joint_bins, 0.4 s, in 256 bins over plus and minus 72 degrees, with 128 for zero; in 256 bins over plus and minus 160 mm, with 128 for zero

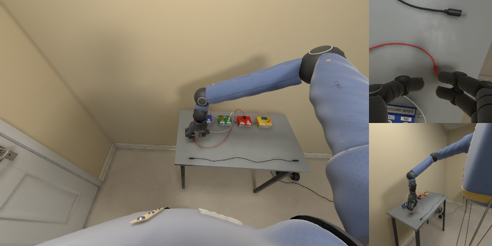R joints 85 23 -119 104 -59 -17 74, 663 -48 64, 8 1 -100, -10 99 1, 21, tips 0 -23 159, 15 21 160, -15 21 160. Torso joints 877. Base. Camera 133 0 904, 60 4 -80, 6 -100 0

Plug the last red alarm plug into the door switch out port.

129 127 123 129 137 126 94 35 128 128 128 128 128 128 128 128 128 128 128 128 128
